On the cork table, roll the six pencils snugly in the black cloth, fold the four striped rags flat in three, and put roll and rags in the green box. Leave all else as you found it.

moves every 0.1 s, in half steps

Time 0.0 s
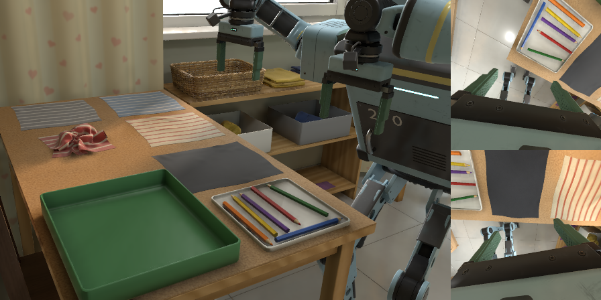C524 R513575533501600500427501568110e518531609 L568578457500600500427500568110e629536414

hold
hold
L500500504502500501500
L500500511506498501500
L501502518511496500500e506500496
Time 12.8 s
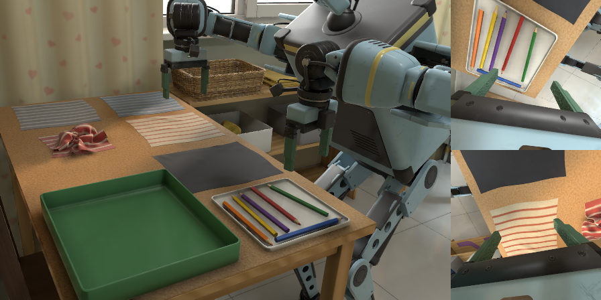C524 R477597558500600500415500447110e480554633 L548602464500600500573500568110e608553415

B502492492
hold
hold
hold
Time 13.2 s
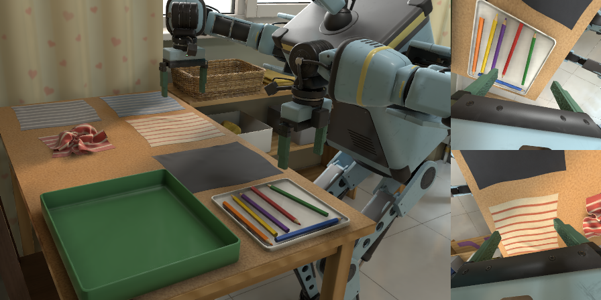C524 R476597560500600500415500447110e480554637 L546602465500600500574500568110e605553416

L500500500
hold
hold
hold
L500516504500500500476
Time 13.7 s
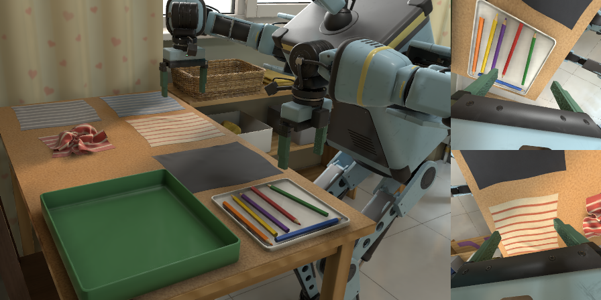C524 R476597560500600500415500447110e480554636 L546602465500600500574500568110e605553416

L499532508500500500460
L499538508500500500460
L499536508500500500460
L499534506500500500472
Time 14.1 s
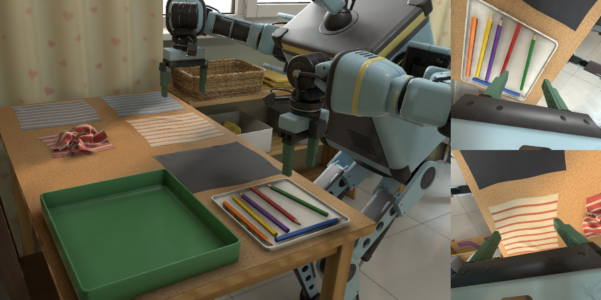C524 R476597560500600500415500447110e480554637 L546610467500600500573500568063e603556416

L500532504500500500477
L500532504
L498532504499500502495
L499530502
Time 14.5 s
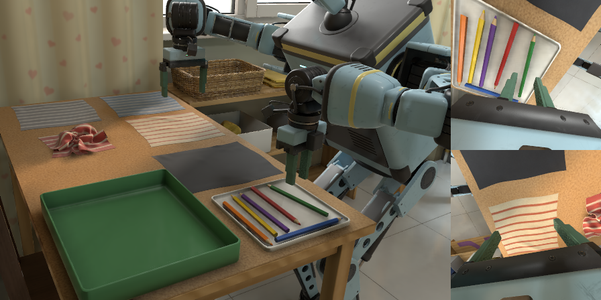C524 R476597560500600500415500447110e480554637 L546616468500600500573500568035e602560416

L500530500500500500496
L500528500e501510498
L502528501e497506501
L500526500
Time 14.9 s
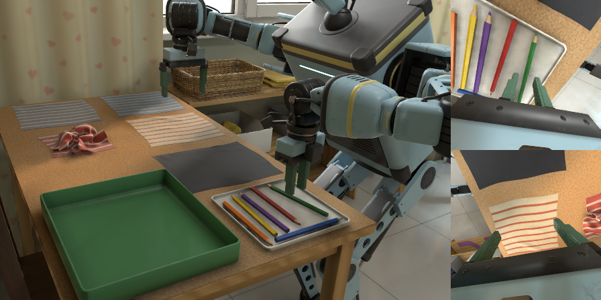C524 R476597560500600500415500447110e480554637 L546622468500600500573500568031e602562416

L500524500
hold
L500504500
L500500500
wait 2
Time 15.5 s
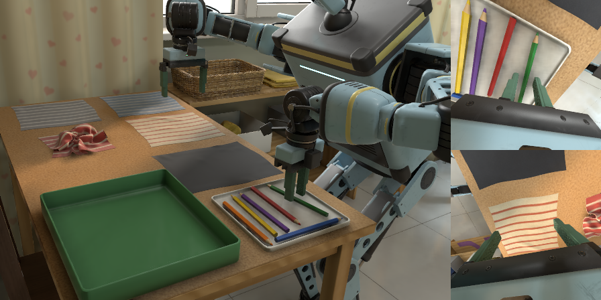C524 R476597560500600500415500447110e480554637 L546626468500600500573500568031e602564416

L500502500
L500506500
L500506500
L500506500
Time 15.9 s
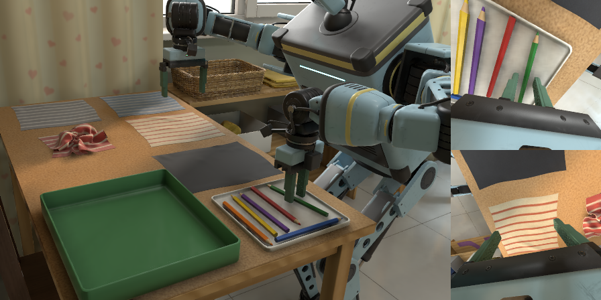C524 R476597560500600500415500447110e480554636 L546627468500600500573500568031e602564416

L500504500
L500504500
L500506500
L500506500
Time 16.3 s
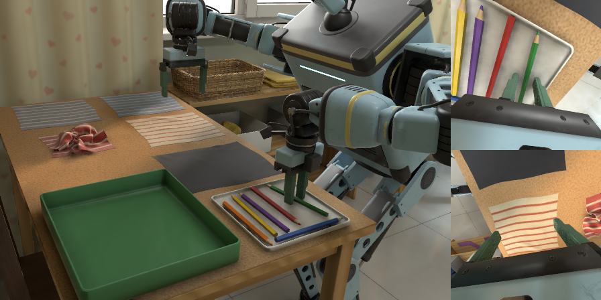C524 R476597560500600500415500447110e480554636 L546628468500600500573500568031e602565416

L500506500
L500500500
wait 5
L500500500500500500497
hold
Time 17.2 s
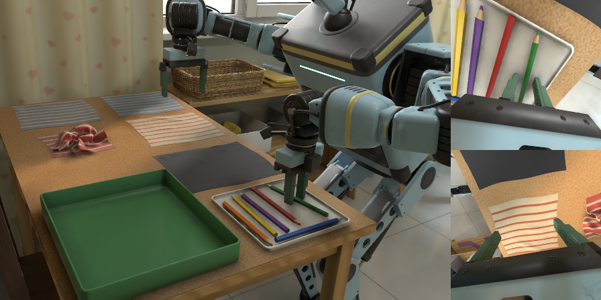C524 R476597560500600500415500447110e480554636 L546628468500600500573500568029e602565416

L500500500500500500497
L500498500500500500497
L500498500500500500497
L500500500500500500497
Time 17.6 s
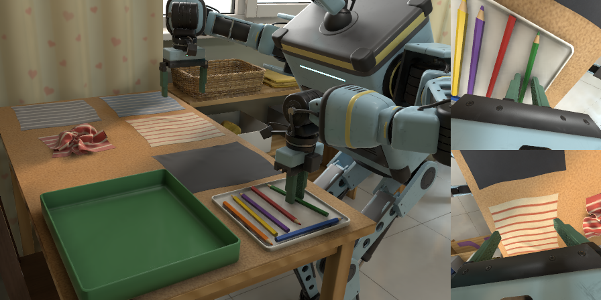C524 R476597560500600500415500447110e480554636 L546628468500600500573500568023e602565416

L500500500500500500497
L500500500500500500497
L500500500500500500497
L500500500500500500497
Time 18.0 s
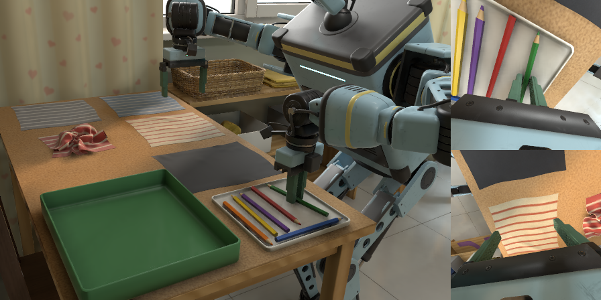C524 R476597560500600500415500447110e480554636 L546628468500600500573500568017e602565416

L500500500500500500497
L500500500500500500497
L500500500500500500497
L500500500500500500497
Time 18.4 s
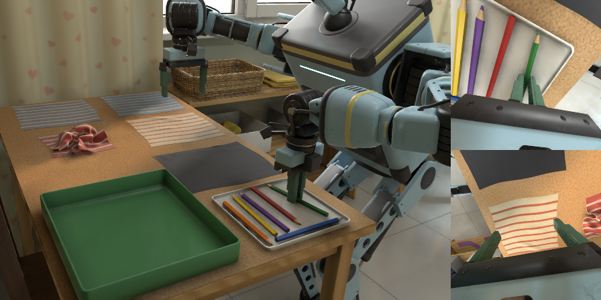C524 R476597560500600500415500447110e480554636 L546628468500600500573500568012e602565416

L500500500500500500497
hold
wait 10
L500488500
L500474500
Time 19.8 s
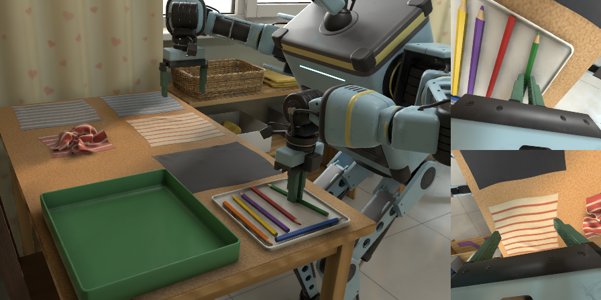C524 R476597560500600500415500447110e480554636 L546627468500600500573500568011e602565416

L500470500
L500472500
L500476500
L497478501
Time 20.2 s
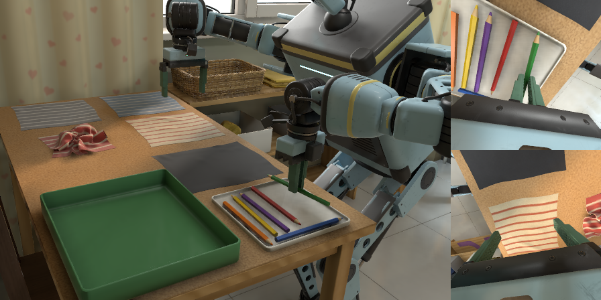C524 R476597560500600500415500447110e480554636 L546621468500600500573500568011e602562416

L488482508500502500500
L476484516500504500500
L456484531500506500500
L438484543500508500500e424484528
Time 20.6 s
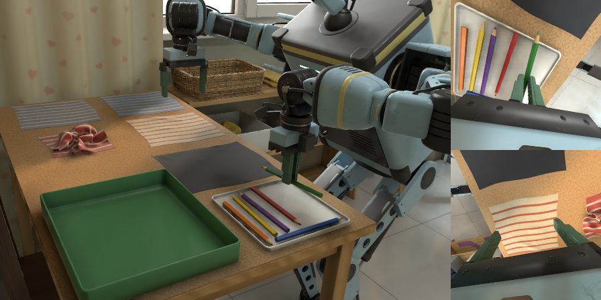C524 R476597560500600500415500447110e480554636 L541617472500600500575500566011e596560418

L425486552500510500500e411484540
L415486559500510500500e408486547
L414490563500510500500
L415492561500510500500
